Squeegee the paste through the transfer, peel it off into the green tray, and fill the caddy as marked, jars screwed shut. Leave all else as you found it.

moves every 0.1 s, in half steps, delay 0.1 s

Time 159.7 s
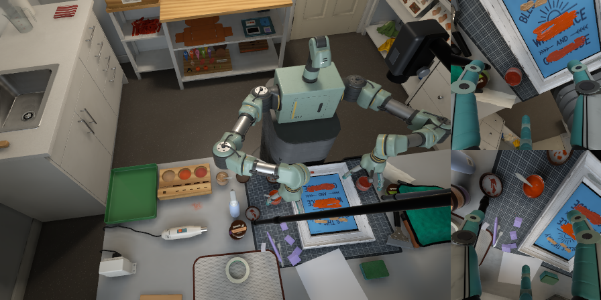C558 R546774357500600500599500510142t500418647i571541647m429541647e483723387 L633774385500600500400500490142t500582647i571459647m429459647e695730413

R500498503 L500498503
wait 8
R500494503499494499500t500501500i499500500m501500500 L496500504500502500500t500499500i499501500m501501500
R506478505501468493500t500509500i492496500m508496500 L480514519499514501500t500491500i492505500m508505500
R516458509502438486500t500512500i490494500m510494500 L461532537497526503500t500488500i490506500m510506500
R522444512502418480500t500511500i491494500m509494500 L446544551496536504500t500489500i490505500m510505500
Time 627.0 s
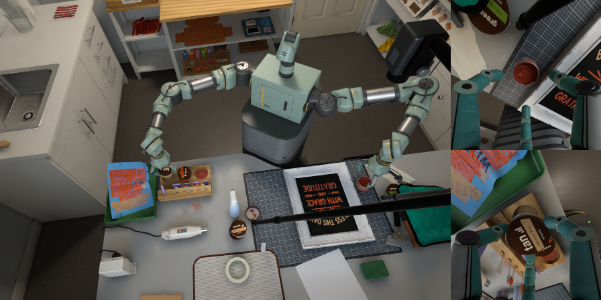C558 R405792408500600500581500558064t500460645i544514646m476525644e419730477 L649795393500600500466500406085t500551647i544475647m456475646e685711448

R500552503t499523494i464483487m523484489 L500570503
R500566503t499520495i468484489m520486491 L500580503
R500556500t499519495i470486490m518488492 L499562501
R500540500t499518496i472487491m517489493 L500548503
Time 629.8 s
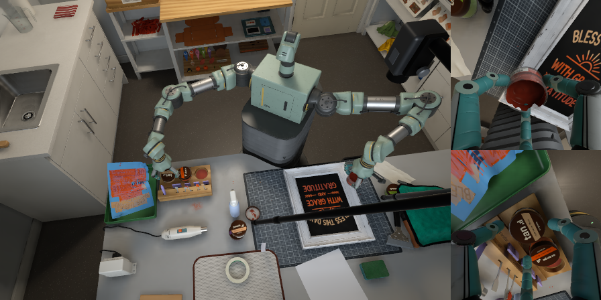C558 R405798408500600500581500558085t500451646i545523647m456528647e419735476 L628793389500600500462500407059t500538641i533481641m469482640e683715432

Rm502498500 L365506482500506500500e437602343
L361504490499508501500
L358506495499510501500
L360504505499520501500
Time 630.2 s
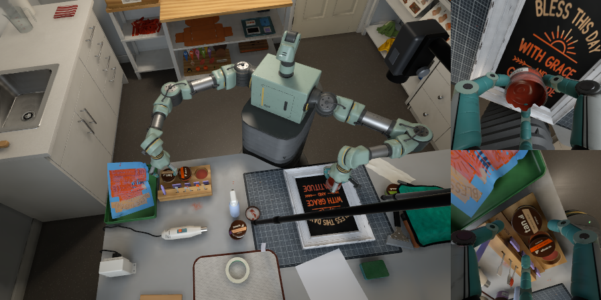C558 R405793408500600501581500558083t500451646i543524647m457525647e419730477 L603795385500600500458500409059t500538641i533481641m469482640e674733405

L363504511500532500500
L369504519500548500500
L374504523500560500500
L374504529500568500500
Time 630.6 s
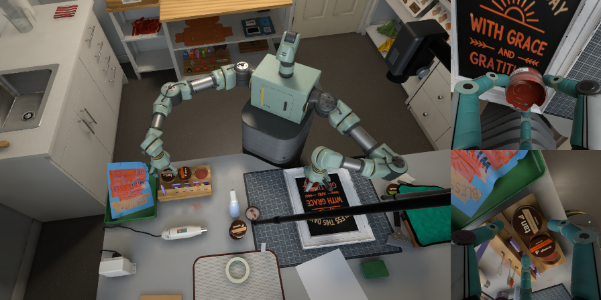C558 R404793408500600501581500558083t500451646i543524647m457525647e419730477 L578796387500600500439500420059t500538641i533481641m469482640e650749382

L374504534500570500500
L372504540499570501500
L372504543499568501500
L372504546500568503500
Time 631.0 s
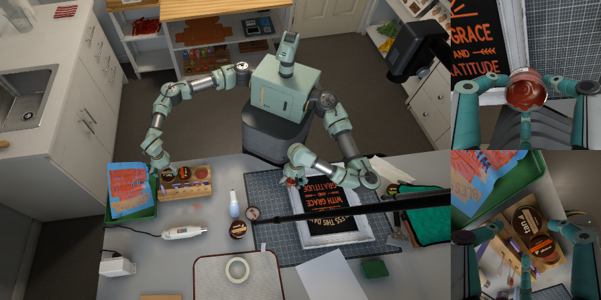C558 R404793408500600501581500558083t500451646i543524647m457525647e419730477 L555797393500600500411500454059t500538641i533481641m469482640e622753369

L372504546501568501500
L375506546500570500500
L380510542500566500500
L405522536499554501500
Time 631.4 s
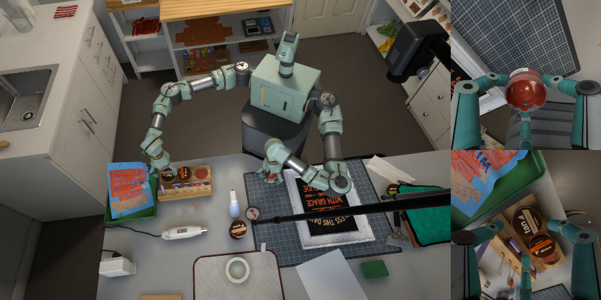C558 R404793408500600501581500558083t500451646i543524647m457525647e419730477 L532799401501600500400501495059t500538641i533481641m469482640e594752365

L432534524500536503500
R504496501 L467550513500518503500t500485495i481510493m516511494
L487560505e495548512
L500554503
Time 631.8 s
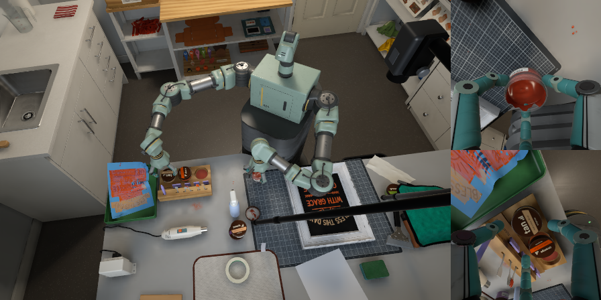C558 R404793408500600500581500558083t500451646i543524647m457525647e419730477 L520806405500600500401500517059t500538641i533481641m468482640e578754367

L501540501
L501518501
hold
hold
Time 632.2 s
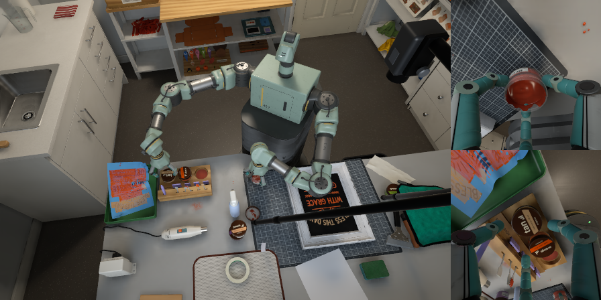C558 R404793408500600500581500558083t500451646i543524647m457525647e419730477 L520813405500600500401500517059t500538641i532481641m468482640e579760368

L504498501
hold
hold
hold
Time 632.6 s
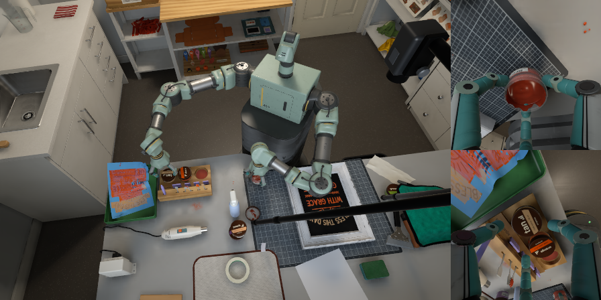C558 R404793408500600500581500558083t500451646i543524647m457525647e419730477 L520813405500600500401500517059t500538641i532481641m468482640e579760368

R506496500 L503498500
L504498498
hold
hold
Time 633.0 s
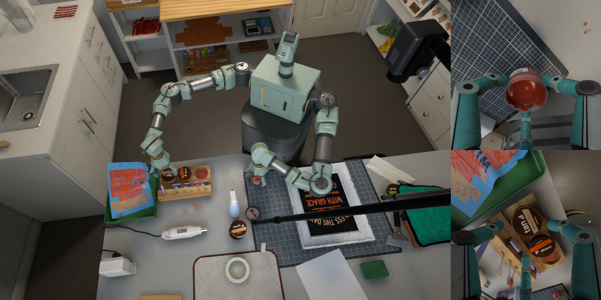C558 R405793408500600500581500558083t500451646i543524647m457525647e419730477 L520813405500600500401500517059t500538641i532481641m468482640e580760368

Li483511493m517510493
hold
hold
hold
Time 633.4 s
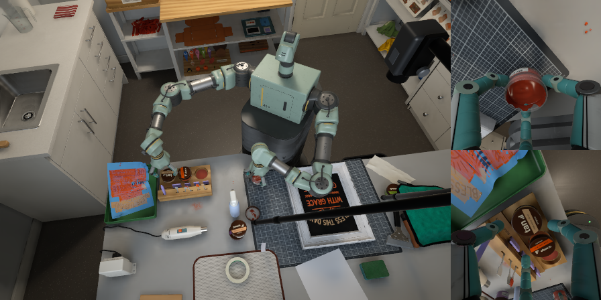C558 R405793408500600500581500558083t500451646i543524647m457525647e419730477 L520813405500600500401500517059t500538641i532481641m468482640e580760368

hold
hold
hold
hold
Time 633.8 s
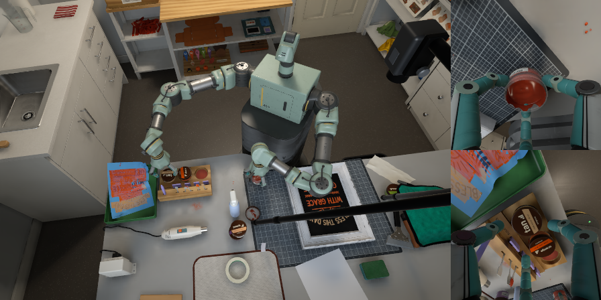C558 R405793408500600500581500558083t500451646i543524647m457525647e419730477 L520813405500600500401500516059t500538641i532481641m468482640e580760368

Lt500492497i490506497m510505497
Lt500499500i499501500m501501500
Lt500501502i501499502m499500502
Lt500502504i502499504m498499504
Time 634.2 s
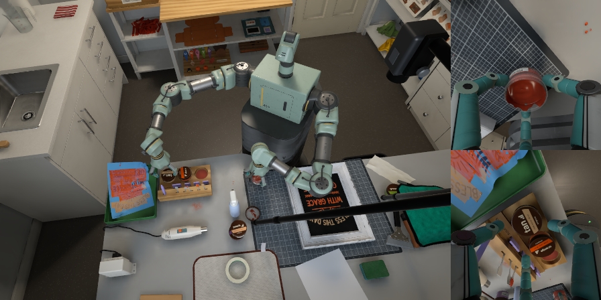C558 R405793408500600500581500558083t500451646i543524647m457525647e419730477 L520813405500600500401500516061t500539642i534480641m467481640e580760368

Lt500503505i502498505m497498505
Lt500507504i505497504m494496505
Lt500507502i506497502m493496503
Lt500505500m495497501
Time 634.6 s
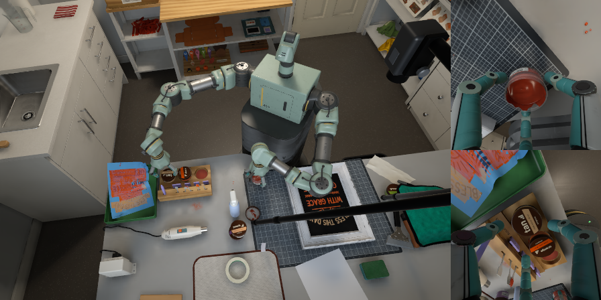C558 R405793408500600500581500558083t500451646i543524647m457525647e419730477 L520813405500600500401500517073t500545647i538478646m462478646e580760368

hold
hold
hold
hold
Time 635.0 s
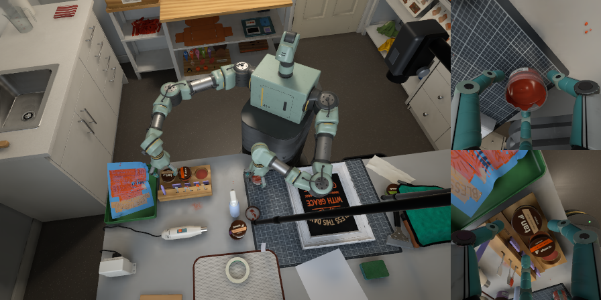C558 R405793408500600500581500558083t500451646i543524647m457525647e419730477 L520813405500600500401500517080t500548647i541476647m458476647e580760368

hold
hold
L501482501t500504500i504498500m496498500
L501452501
